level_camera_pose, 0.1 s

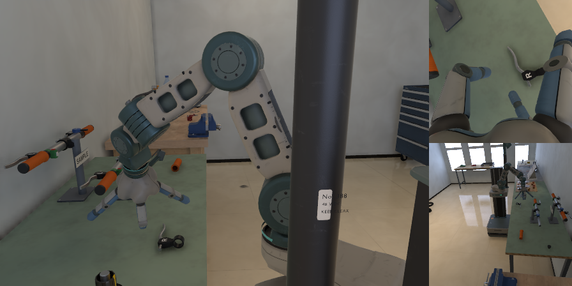R -208 394 784, -10 89 43, 27 45 -85, 59, tips 0 -39 158, 124 0 138, 0 39 158, -124 0 138. Base. Camera 496, -1 26 97, 100 2 0
R448598446490589543527545415059t500500500i500500500m500500500r500500500 B500500500

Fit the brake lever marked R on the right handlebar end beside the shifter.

R454601445494596526520526406059t500501500
